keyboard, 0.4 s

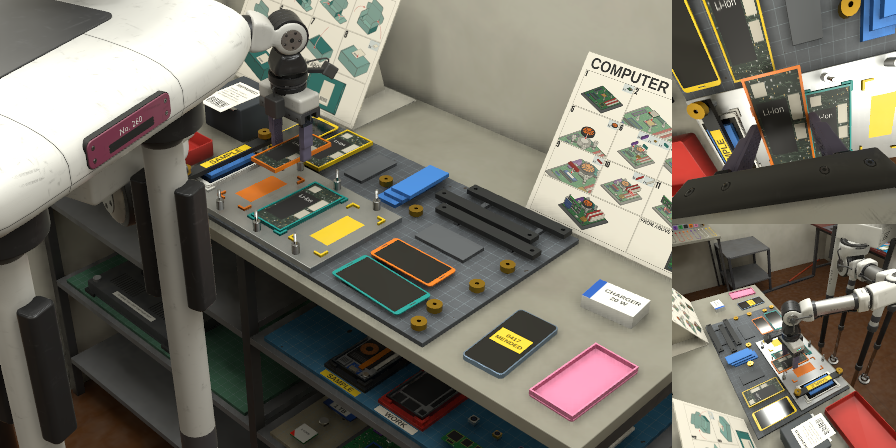R -96 983 1788, 0 100 1, 70 0 -72, 66. Base. Camera 1929, -1 54 84, 100 2 0

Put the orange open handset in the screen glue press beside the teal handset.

> a45 f25 s18 x5
